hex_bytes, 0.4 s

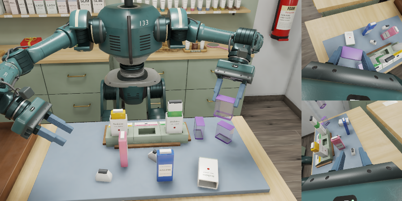R -241 443 542, 81 58 -8, -10 0 -99, 43. L 232 410 665, -32 78 -54, -86 1 52, 56. Base. Camera 640, 0 52 85, 100 0 0

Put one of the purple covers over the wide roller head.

8008008008008008009C2972B156A6A337F253D803800800800
